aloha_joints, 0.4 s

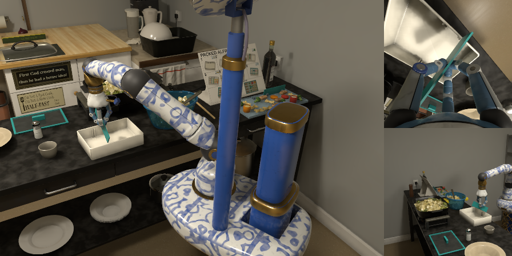R joints -29 50 -51 67 35 79 -96, 620 25 964, -3 -3 -100, 19 98 -4, 1, tips 0 -11 147, 5 6 145, -6 4 146. Torso joints 495. Base. Camera -440 856 1690, 50 -71 -50, -81 -59 2
[-0.510, 0.876, -0.882, 1.175, 0.612, 1.382, -1.673, 0.01, 0.000, -0.011, 0.147, 0.005, 0.006, 0.145, -0.006, 0.004, 0.146, 0.495, 0.000, 0.000, 0.000]

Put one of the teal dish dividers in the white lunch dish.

[-0.514, 0.868, -0.900, 1.194, 0.650, 1.379, -1.588, 0.00, 0.000, -0.001, 0.142, -0.003, -0.002, 0.140, 0.004, -0.002, 0.139, 0.496, 0.000, 0.000, 0.000]
